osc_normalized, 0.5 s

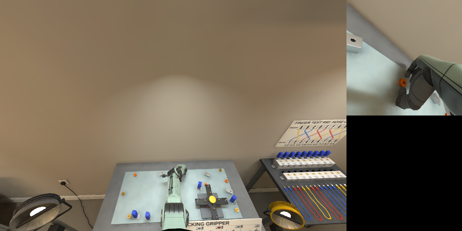R 674 -30 14, -5 -26 -96, 98 -18 0, 20, tips 22 29 128, 23 84 130, 8 52 89, -13 48 80. Base. Camera 117 6 1068, 80 5 -60, 7 -100 0

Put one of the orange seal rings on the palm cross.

[0.000, 0.001, -0.034, 0.000, 0.000, 0.000, 0.66, 0.000, 0.000, 0.000, 0.003, -0.007, 0.005, 0.000, 0.000, 0.000, 0.000, 0.000, 0.000, 0.000, 0.000, 0.000]
